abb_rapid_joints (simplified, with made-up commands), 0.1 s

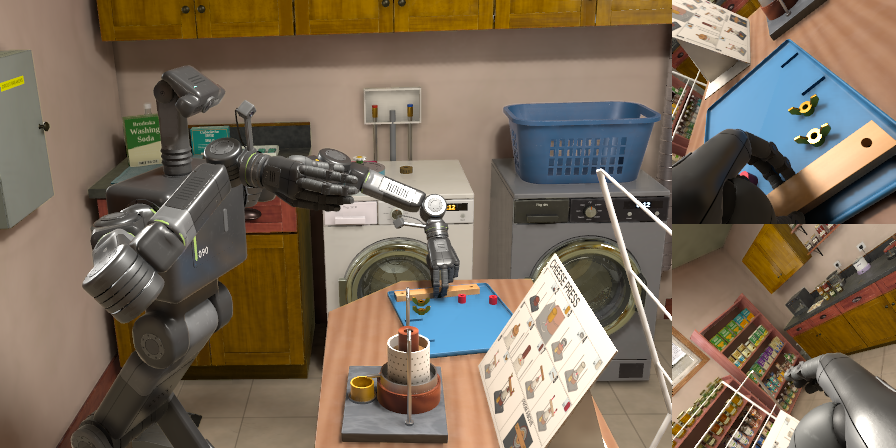R joints 98 50 -59 131 -145 93 -30, 475 -159 525, 80 57 -16, 59 -81 4, 96, tips 15 -12 123, 21 106 124, 4 106 125, -13 107 122, -28 104 102. L joints 64 77 -85 66 134 -60 -87, 412 526 22, 0 0 -100, -56 83 0, 27, tips 15 -25 124, 24 -67 125, 6 -67 125, -10 -40 60, -21 -40 54. Torso joints 346. Base. Camera 1035 -1310 874, -42 85 -32, 90 44 -3
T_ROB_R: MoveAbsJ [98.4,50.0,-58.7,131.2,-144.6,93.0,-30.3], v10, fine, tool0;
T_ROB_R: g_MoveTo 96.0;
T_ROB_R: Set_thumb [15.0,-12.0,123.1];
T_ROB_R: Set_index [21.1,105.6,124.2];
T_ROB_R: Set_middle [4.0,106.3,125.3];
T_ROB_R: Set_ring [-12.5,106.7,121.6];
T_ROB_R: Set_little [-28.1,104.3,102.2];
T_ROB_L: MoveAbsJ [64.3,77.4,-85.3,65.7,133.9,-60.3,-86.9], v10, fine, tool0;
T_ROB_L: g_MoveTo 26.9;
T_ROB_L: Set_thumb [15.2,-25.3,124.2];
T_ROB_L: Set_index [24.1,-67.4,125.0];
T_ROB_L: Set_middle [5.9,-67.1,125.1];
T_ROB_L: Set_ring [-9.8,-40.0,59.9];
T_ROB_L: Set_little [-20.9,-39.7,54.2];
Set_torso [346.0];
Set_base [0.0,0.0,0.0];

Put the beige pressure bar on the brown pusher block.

T_ROB_R: MoveAbsJ [98.4,50.0,-58.7,131.3,-144.6,93.0,-30.3], v10, fine, tool0;
T_ROB_L: MoveAbsJ [65.7,78.3,-84.9,67.7,132.4,-60.3,-83.8], v80, fine, tool0;
T_ROB_L: g_MoveTo 12.3;
T_ROB_L: Set_thumb [18.2,-52.6,114.3];
T_ROB_L: Set_index [22.0,-54.7,121.2];
T_ROB_L: Set_middle [5.4,-52.5,119.3];
T_ROB_L: Set_ring [-9.8,-41.0,56.9];
T_ROB_L: Set_little [-20.9,-39.7,52.2];
